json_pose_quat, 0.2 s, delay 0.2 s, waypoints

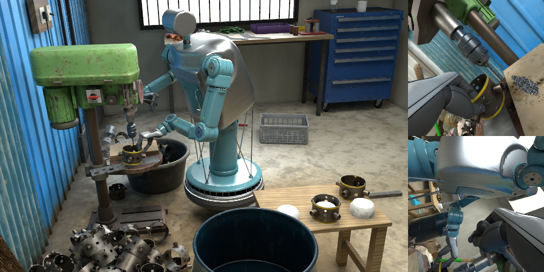R 312 -247 208, 48 72 -51, -29 67 68, 0, tips 12 51 119, 19 46 124, 2 49 126. L 474 -56 63, 48 1 -88, -88 0 -48, 1, tips 16 -37 124, 21 -52 126, 5 -55 124. Base. Camera 1140 1700 897, -47 -79 -38, -85 52 -4
{"right": {"position": [0.312, -0.247, 0.208], "rotation": [0.289, -0.034, 0.868, 0.402], "gripper": 0.000, "thumb": [0.012, 0.051, 0.119], "index": [0.019, 0.046, 0.124], "middle": [0.002, 0.049, 0.126]}, "left": {"position": [0.474, -0.056, 0.063], "rotation": [0.178, -0.687, 0.683, -0.171], "gripper": 0.001, "thumb": [0.016, -0.037, 0.124], "index": [0.021, -0.052, 0.126], "middle": [0.005, -0.055, 0.124]}, "base": [0.000, 0.000, 0.000]}

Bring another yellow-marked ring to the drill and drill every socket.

{"right": {"position": [0.311, -0.251, 0.210], "rotation": [0.287, -0.038, 0.867, 0.406], "thumb": [0.013, 0.056, 0.118], "index": [0.020, 0.036, 0.119], "middle": [0.005, 0.040, 0.121]}, "left": {"position": [0.468, -0.070, 0.062], "rotation": [0.150, -0.722, 0.661, -0.138], "gripper": 0.000, "thumb": [0.020, -0.051, 0.119], "index": [0.020, -0.044, 0.123], "middle": [0.005, -0.053, 0.122]}, "base": [0.000, 0.001, 0.000]}
